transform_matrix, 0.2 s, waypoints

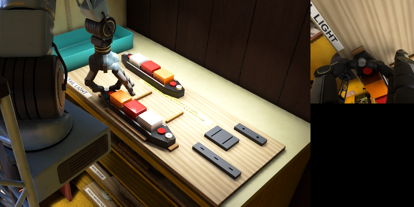R 525 283 57, 3 -2 -100, 78 -62 4, 17, tips 0 -22 157, 30 103 173, 0 19 159, -30 99 175. Base. Camera -221 -559 827, 63 50 -60, 64 -76 4
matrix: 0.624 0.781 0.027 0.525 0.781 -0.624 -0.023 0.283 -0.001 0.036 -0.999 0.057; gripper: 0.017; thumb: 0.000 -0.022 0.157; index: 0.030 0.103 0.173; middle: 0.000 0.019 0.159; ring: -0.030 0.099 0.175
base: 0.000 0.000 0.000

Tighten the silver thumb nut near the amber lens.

matrix: 0.596 0.802 0.028 0.524 0.803 -0.596 -0.022 0.283 -0.001 0.036 -0.999 0.057; gripper: 0.002; thumb: 0.000 -0.018 0.155; index: 0.030 0.104 0.172; middle: 0.000 0.012 0.156; ring: -0.030 0.098 0.175
